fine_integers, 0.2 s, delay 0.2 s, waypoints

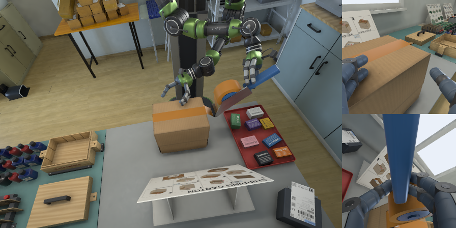R 492 290 1116, 96 -16 -23, 11 -55 83, 15, tips 0 -16 144, 12 17 146, -12 16 146. L 463 -40 991, 86 -44 -24, -48 -87 -11, 98, tips 0 59 145, 12 -56 147, -12 -57 146. Base. Camera 1024 84 1611, -59 -15 -79, -12 99 -11
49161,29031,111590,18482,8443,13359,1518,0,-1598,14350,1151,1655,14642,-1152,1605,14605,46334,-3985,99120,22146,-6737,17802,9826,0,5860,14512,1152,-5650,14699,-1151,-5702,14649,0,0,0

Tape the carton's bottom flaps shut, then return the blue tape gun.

49273,29787,109730,17833,8646,12957,116,0,1243,12800,1151,-1045,13242,-1151,-1118,13183,46181,-3982,98352,22213,-6617,17350,9468,0,5834,14516,1152,-5654,14702,-1151,-5128,14736,37,24,-2
